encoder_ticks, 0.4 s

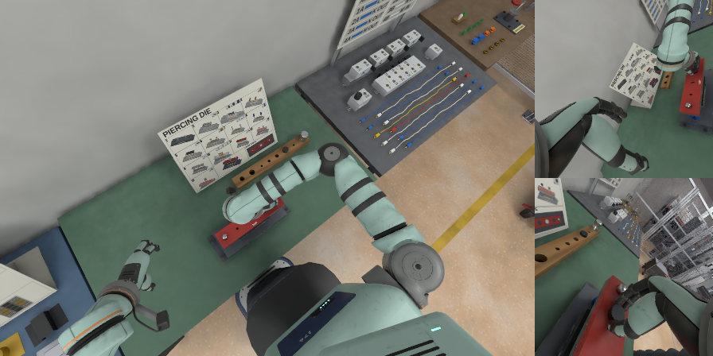R joints 83 30 -91 97 140 -137 -120, 381 -113 987, 0 0 -100, -24 -97 0, 23, tips 12 19 105, 20 55 106, 5 55 105. L joints 87 96 -64 133 114 -70 52, 380 224 1229, 0 0 -100, -87 50 0, 66, tips 12 0 104, 20 -79 105, 5 -79 105. Torso joints 357. Base. Camera 244 64 1844, 24 -27 -93, -60 -80 8
2997,2388,1009,3151,3643,490,682,23,12,19,105,20,55,106,5,55,105,3044,3142,1316,3560,3348,1253,2641,66,12,0,104,20,-79,105,5,-79,105,357,0,0,2048

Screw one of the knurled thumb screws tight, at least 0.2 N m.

3010,2391,996,3078,3716,567,767,7,13,25,104,20,52,105,5,54,104,3043,3142,1316,3559,3348,1253,2640,66,12,0,104,20,-79,105,5,-79,105,357,0,0,2048
